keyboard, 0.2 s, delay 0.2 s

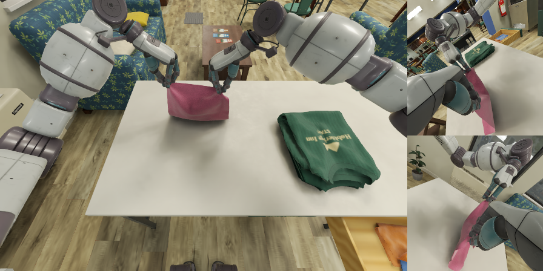R 67 407 511, -2 100 0, -100 -2 5, 0, tips 22 47 154, 31 64 155, 6 61 155. L -137 383 512, 2 100 0, -100 2 4, 0, tips 21 -48 154, 30 -60 154, 6 -61 155. Base. Head 0 55. Camera 1426, 0 82 57, 100 0 0

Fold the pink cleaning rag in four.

R> f12 s19 L> f13 s19
